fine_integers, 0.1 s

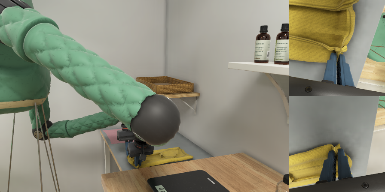R 541 -52 828, 0 43 -90, -100 0 0, 6. L 533 69 827, -1 -14 -99, -100 0 1, 4. Base. Camera 208 -1131 1360, 32 93 -18, 95 -32 0
54133,-5223,82751,-19785,19771,4458,627,53256,6870,82739,21494,-21455,1421,429,0,0,0

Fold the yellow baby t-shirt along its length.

52891,-5307,82823,-19788,19771,4457,621,51927,6724,82823,21488,-21452,1421,0,0,-7,1
